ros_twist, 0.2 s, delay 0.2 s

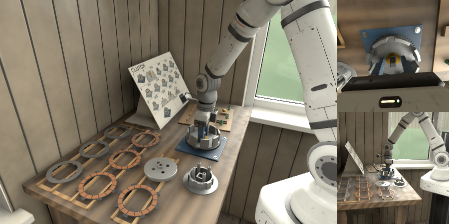R 153 -432 41, 0 0 -100, -71 -70 0, 47. Base. Camera 540 220 507, -31 -84 -44, -94 34 1

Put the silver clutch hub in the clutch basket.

twist: {linear: {x: 0.009, y: 0.022, z: 0.190}, angular: {x: 0.00, y: 0.00, z: -0.04}}
gripper: {position: 0.056}
cmd_vel: {linear: {x: 0.000, y: 0.000}, angular: {z: 0.00}}
